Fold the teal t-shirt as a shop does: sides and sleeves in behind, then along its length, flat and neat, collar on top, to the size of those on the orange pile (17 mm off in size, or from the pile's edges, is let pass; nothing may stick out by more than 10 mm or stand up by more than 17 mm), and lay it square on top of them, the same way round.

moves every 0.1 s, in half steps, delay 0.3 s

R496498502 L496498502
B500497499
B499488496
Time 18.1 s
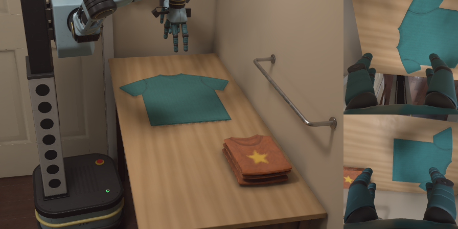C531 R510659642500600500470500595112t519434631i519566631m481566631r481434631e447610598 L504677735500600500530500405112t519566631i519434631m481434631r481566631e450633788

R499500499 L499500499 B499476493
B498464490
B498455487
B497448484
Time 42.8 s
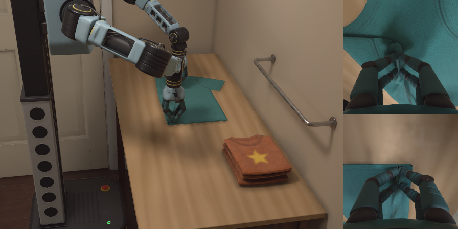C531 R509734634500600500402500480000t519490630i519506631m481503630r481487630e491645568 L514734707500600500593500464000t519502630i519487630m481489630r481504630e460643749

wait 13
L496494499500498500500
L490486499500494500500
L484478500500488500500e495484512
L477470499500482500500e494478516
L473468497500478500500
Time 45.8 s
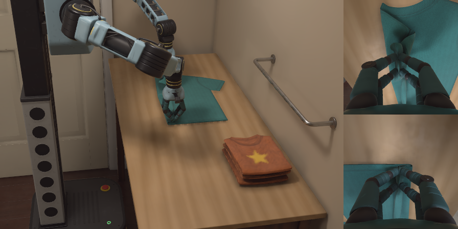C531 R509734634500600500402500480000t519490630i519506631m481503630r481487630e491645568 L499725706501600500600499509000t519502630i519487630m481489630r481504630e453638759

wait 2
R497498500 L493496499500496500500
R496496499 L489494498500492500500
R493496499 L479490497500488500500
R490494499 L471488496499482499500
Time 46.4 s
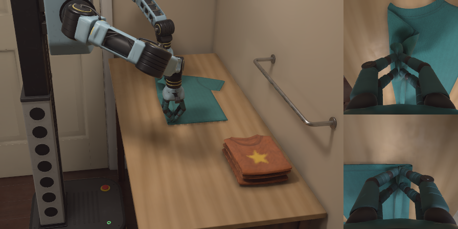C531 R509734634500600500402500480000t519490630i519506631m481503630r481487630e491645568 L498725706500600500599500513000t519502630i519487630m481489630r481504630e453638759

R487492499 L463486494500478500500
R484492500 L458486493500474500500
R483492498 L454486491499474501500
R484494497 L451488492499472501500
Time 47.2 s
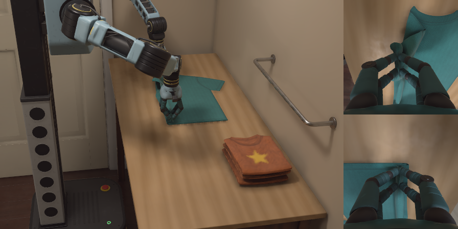C531 R506732634500600500402500480000t519490630i519506631m481503630r481487630e491644566 L488721705500600500594500535000t519502630i519487630m481489630r481504630e448637764

R483498495 L451504489500476500500e489504506
R483500495 L451508489500478500500e489508506
R484500497 L451512489500478503500
R483502498 L451516489500480503500
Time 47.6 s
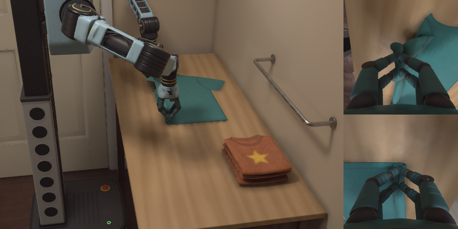C531 R504732634500600500402500480000t519490630i519506631m481503630r481487630e490644565 L481721703501600500589500546000t518502630i519487630m481489630r481504630e446637765

R483502498 L451518489499480501500
R481502497 L451522489500482500500
R484502497 L455522490500484500500
R486502498e501496501 L461522490500486500500
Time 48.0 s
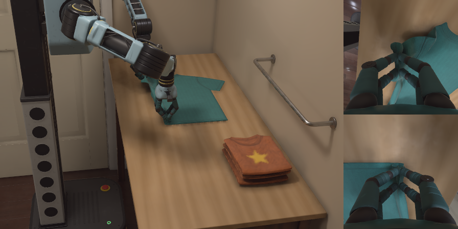C531 R501732633500600500402500480000t519490630i519506631m481503630r481487630e490645565 L473724701500600500582500557000t518502630i519487630m481489630r481504630e444639766

R489502498 L468518491500490500500
R491502498 L477514493500492500500
L484508497
L491504498
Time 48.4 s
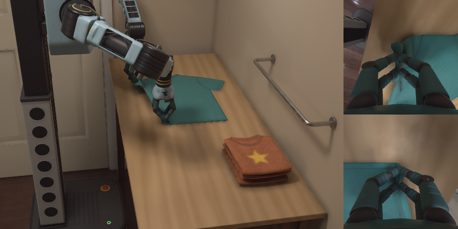C531 R499733633500600500402500480000t519490630i519506631m481503630r481487630e490644564 L467727700500600500578500563000t518502630i519487630m481489630r481504630e443642766

hold
hold
hold
L501496501503502503500
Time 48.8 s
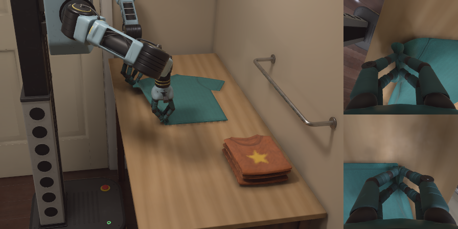C531 R499733633500600500402500480000t519490630i519506631m481503630r481487630e490644564 L465728699500600500576500565000t518502630i519487630m481489630r481504630e442643766

R500498500 L506490502506502505500
R501496499 L513484503512504508500
R503496500 L519480506518508510500
R506494500 L527476505524512516500
R507494501 L533472508528516517500
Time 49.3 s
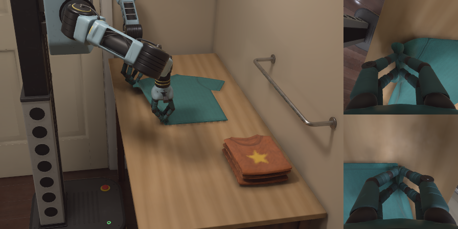C531 R499733633500600500402500480000t519490630i519506631m481503630r481487630e490644564 L466727700498600502577500564000t518502630i519487630m481489630r481504630e444643765

R507494501 L537472509531520519500
R507494501500502500500 L540474509531522519500
R507494501 L542478510531526519500
R507496501 L542482510529528518500e555484442
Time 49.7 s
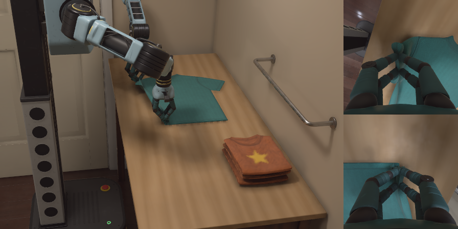C531 R500732633500600500402500480000t519490630i519506631m481503630r481487630e490644564 L471724702490598516581499558000t518502630i519487630m481489630r481504630e452641759

R507496501 L542486510526530515500
R506496502 L540492512526532513500
R506498502 L540496512519534509500
R507498501 L538500512514536505500
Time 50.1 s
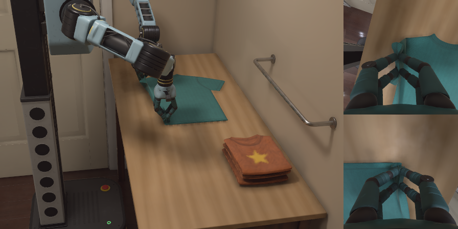C531 R501732633500600500402500481000t519490630i519506631m481503630r481487630e490644565 L477721704483593533589500545000t518502630i519487630m481489630r481504630e461639751

R507498501 L537500509509538502500
R509498502 L536498508506540500500
R509498502 L537498506501540499500
R509500502 L536498508499538499500
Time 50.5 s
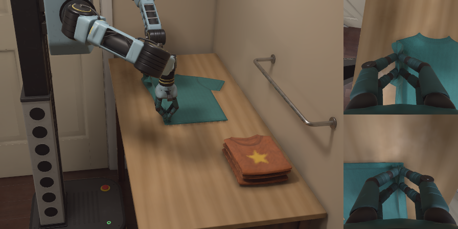C531 R503731633500600500402500481000t519490630i519506631m481503630r481487630e490643565 L484720706487589544596500528000t518502630i519487630m481489630r481504630e465638745

R509500502 L536500508493538499500
R507500501 L533502508493536499500
R506500502 L529504507490532499500
R504500501 L524506506490526499500
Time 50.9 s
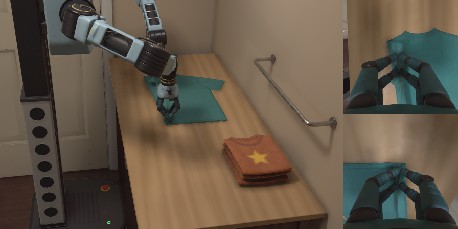C531 R504731633500600500402500481000t519490630i519506631m481503630r481487630e491644566 L490720707496589546600500507000t518502630i519487630m481489630r481504630e466636744

R504500501 L520506504492520500500
L513504503493516499500
L509502502
hold
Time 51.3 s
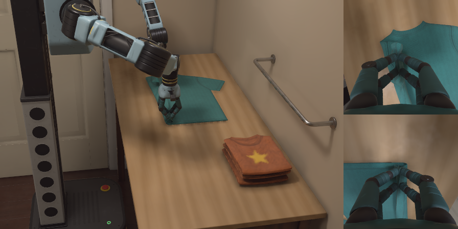C531 R506732634500600500402500481000t519490630i519506631m481503630r481487630e491644566 L495721708503591541600500491000t519502630i519487630m481489630r481504630e464635746

hold
hold
hold
hold
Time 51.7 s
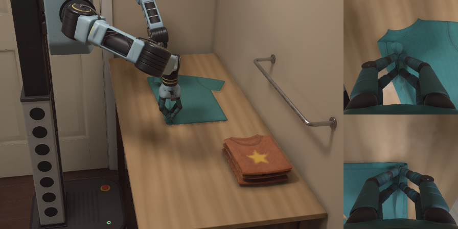C531 R506732634500600500402500481000t519490630i519506631m481503630r481487630e491644566 L496722708505592539599500487000t519502630i519487630m481489630r481504630e464635747

R500498500 L501502501497502500500
R501500501 L506504502493506502500
R504500501 L514508505487510502500
R506502502500498500500 L522512506483514504500
R506502502 L526516507480514504500
R506502502 L526520507479514503500
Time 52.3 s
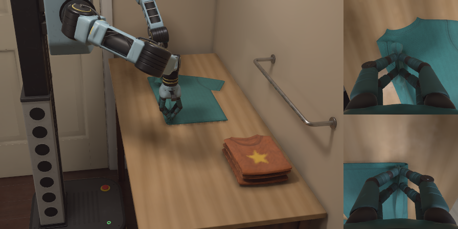C531 R506732634500600500402500481000t519490630i519506631m481503630r481487630e491644566 L497722708505593537599500485000t519502630i519487630m481489630r481504630e463635748

R504502501 L524522506479514503500
R504502501 L523522507478514504500
R504504501 L522524506478512504500
R504506501 L522526506478512504500
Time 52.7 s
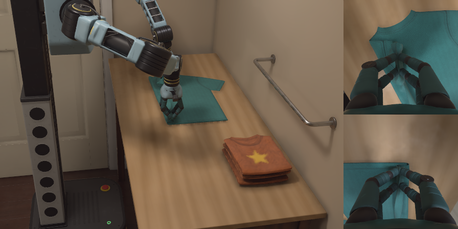C531 R508732634500600500402500480000t519490630i519506631m481503630r481487630e491644567 L502726709505597525597501477000t519502630i519487630m481489630r481504630e461636751

R504506501 L520528504478510504500
R504506501 L517528505479510505500
R503506500 L514524505482506505500
L510520504486504504500
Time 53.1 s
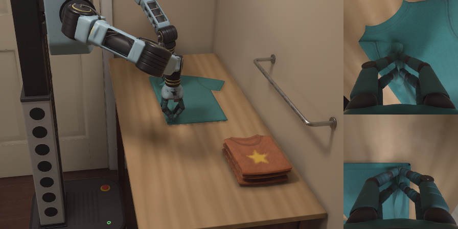C531 R508733634500600500402500480000t519490630i519506631m481503630r481487630e491644568 L505730709504599514596500471000t519502630i519487630m481489630r481504630e459638752

R500502500 L506512502
hold
hold
hold
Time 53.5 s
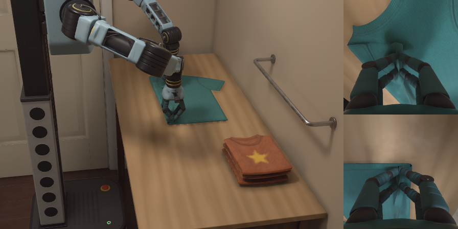C531 R509734635500600500402500480000t519490630i519506631m481503630r481487630e491645568 L507734710501600505595501468000t519502630i519487630m481489630r481504630e458641753

hold
R500500500t500522488i500469478m500472479r500530482 L500498500t500481487i500531482m500529482r500472480
R503500500t500508495i500487491m500490491r500516492 L501498499t500496495i500516492m500514493r500489492
R506500500t500492500i500509499m500513500r500497500 L505498497499502499500t500515500i500497500m500494500r500512500
R507498501t500486501i500518500m500521501r500489501 L507500495t500521501i500489501m500487501r500520501
R509498502t500484502i500520501m500522501r500486502 L510500495t500522502i500485502m500484502r500522502
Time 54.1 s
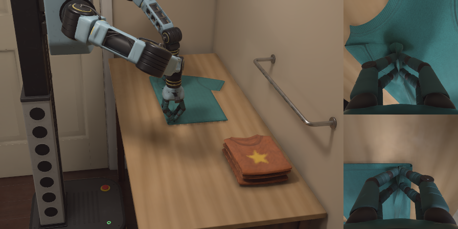C531 R509734635500600500402500480000t519490630i519506631m481503630r481487630e491645568 L507734710501600505595500468000t519503630i519487630m481489630r481504630e458641753

R511498502t500490501i500515501m500515501r500489502 L510498495t500512501i500489502m500488502r500515502
R511500502t500497500i500506500m500506500r500495500 L510498495t500503500m500495501r500506501
R511500502t500501500i500501500r500499500 L510498495497500500500i500499500m500499500r500501500
R511498502i500499500m500499500 L511498494r500499500
